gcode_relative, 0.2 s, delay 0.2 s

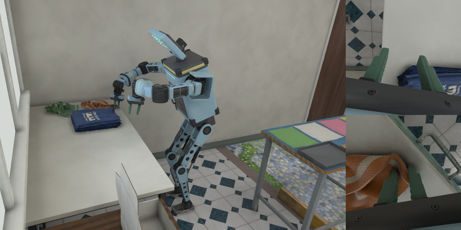R 482 -420 814, 8 -5 -100, -88 46 -10, 18. L 444 79 971, 18 -1 -98, 98 0 18, 49. Base. Camera 846 1859 1769, -34 -85 -40, -94 34 6

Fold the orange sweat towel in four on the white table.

T1 G91 G1 X1.9 Y-1.0 Z0.2 A-0.5 B-1.7 C0.0 S9.2
